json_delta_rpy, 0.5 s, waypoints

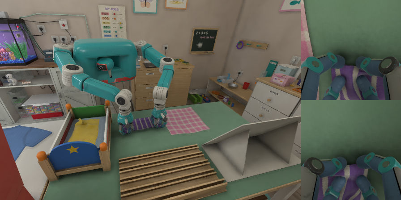R 544 -34 10, 0 0 -100, -82 -58 0, 22, tips 0 -17 123, 19 0 123, 0 19 123, -19 0 123. L 574 154 11, 0 0 -100, 58 -82 0, 24, tips 0 18 123, 19 0 123, 0 -20 123, -19 0 123. Base. Camera 1118 -178 546, -78 39 -50, 44 90 3

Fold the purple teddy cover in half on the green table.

{"right": {"position": {"x": 0.0, "y": 0.1, "z": 0.0}, "grip": 0.03, "thumb": {"thumb_x": 0.0, "thumb_y": 11.4, "thumb_z": 0.1}, "index": {"index_x": -9.0, "index_y": 0.0, "index_z": 0.2}, "middle": {"middle_x": 0.0, "middle_y": -8.9, "middle_z": 0.2}, "ring": {"ring_x": 11.1, "ring_y": 0.0, "ring_z": 0.3}}, "left": {"position": {"x": 0.0, "y": 0.1, "z": -0.1}, "grip": 0.06, "thumb": {"thumb_x": 0.0, "thumb_y": -9.5, "thumb_z": 0.1}, "index": {"index_x": -9.0, "index_y": 0.0, "index_z": 0.1}, "middle": {"middle_x": 0.0, "middle_y": 9.0, "middle_z": 0.2}, "ring": {"ring_x": 9.7, "ring_y": 0.0, "ring_z": 0.3}}, "base": {"forward": 0.0, "left": 0.1, "turn_left": 0.0}}
